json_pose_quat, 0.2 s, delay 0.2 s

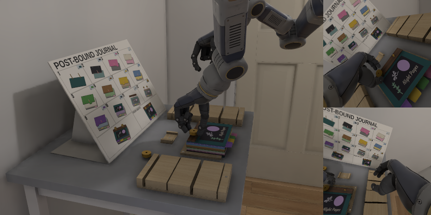R 460 -163 190, 9 32 -94, 96 -30 -1, 26, tips 15 27 124, 23 67 125, 6 68 126, -10 40 66, -21 39 60. L 450 35 58, 0 -1 -100, -91 42 -1, 28, tips 15 -25 125, 23 -68 125, 6 -68 126, -10 -40 66, -21 -39 59. Base. Camera 281 813 414, 30 -89 -34, -95 -31 -3
{"right": {"position": [0.460, -0.163, 0.190], "rotation": [0.106, -0.794, -0.584, -0.134], "gripper": 0.026, "thumb": [0.015, 0.027, 0.124], "index": [0.023, 0.067, 0.125], "middle": [0.006, 0.068, 0.126], "ring": [-0.010, 0.040, 0.066], "little": [-0.021, 0.039, 0.060]}, "left": {"position": [0.450, 0.035, 0.058], "rotation": [0.001, 0.540, -0.842, 0.005], "gripper": 0.028, "thumb": [0.015, -0.025, 0.125], "index": [0.023, -0.068, 0.125], "middle": [0.006, -0.068, 0.126], "ring": [-0.010, -0.040, 0.066], "little": [-0.021, -0.039, 0.059]}, "base": [0.000, 0.000, 0.000]}

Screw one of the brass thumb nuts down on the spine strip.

{"right": {"thumb": [0.015, 0.026, 0.124], "index": [0.023, 0.066, 0.126]}, "left": {"position": [0.449, 0.035, 0.057], "rotation": [0.002, 0.830, -0.558, 0.000], "gripper": 0.021, "thumb": [0.015, -0.026, 0.125], "index": [0.023, -0.060, 0.125], "middle": [0.006, -0.060, 0.126], "ring": [-0.010, -0.040, 0.065], "little": [-0.021, -0.040, 0.059]}}
